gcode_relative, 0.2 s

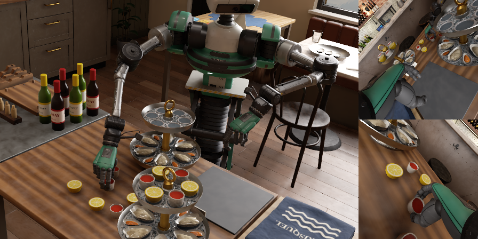R 668 -296 29, 0 0 -100, 100 2 0, 40, tips 15 20 124, 24 74 125, 6 75 125, -10 40 63, -21 39 57. L 542 144 220, -1 1 -100, -65 76 1, 50, tips 15 -14 125, 24 -79 125, 6 -79 125, -10 -40 66, -21 -39 60. Base. Camera 2010 170 1061, -87 -15 -46, -21 97 9

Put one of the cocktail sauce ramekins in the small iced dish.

T1 G91 G1 X0.0 Y0.0 Z0.0 A0.0 B0.0 C0.0 S24.5
T1 M100 (index) -0.3 -1.0 -0.1
T1 M100 (middle) 0.0 -1.0 -1.2
T1 M100 (ring) 0.0 0.0 -1.1
T1 M100 (little) -0.2 0.2 -1.2
T2 G91 G1 X0.0 Y0.0 Z0.0 A0.0 B0.0 C0.0 S50.7
